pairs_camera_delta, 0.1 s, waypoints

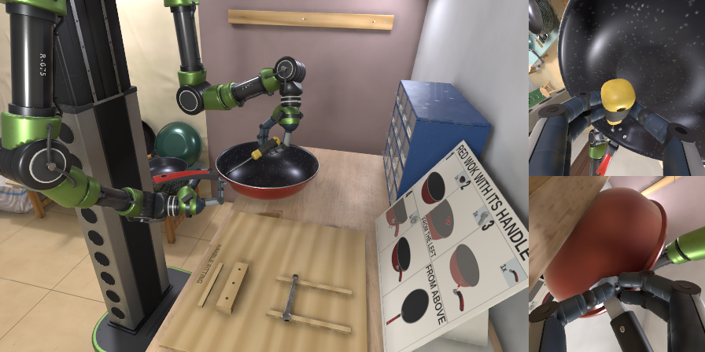R -129 5 994, 77 -59 25, -64 -74 20, 5, tips 0 -11 128, 12 10 130, -12 11 129. L 13 -93 1043, -47 72 51, 61 68 -41, 25, tips 0 21 144, 12 -21 145, -12 -21 146. Base. Camera 1439, 2 -87 -49

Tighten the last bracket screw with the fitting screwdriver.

R: position x=+0 y=+1 z=+3 rotation rx=+0.0 ry=+0.4 rz=+0.2 grip=+2 thumb thumb_x=+0 thumb_y=-1 thumb_z=+1 index index_x=+0 index_y=+1 index_z=+1 middle middle_x=+0 middle_y=+0 middle_z=+0 | L: position x=+0 y=-1 z=+0 rotation rx=+0.0 ry=+0.0 rz=+0.1 grip=-14 thumb thumb_x=+0 thumb_y=-26 thumb_z=-11 index index_x=+0 index_y=+24 index_z=-10 middle middle_x=+0 middle_y=+23 middle_z=-9 | base forward=+1 left=+0 turn_left=+0.0
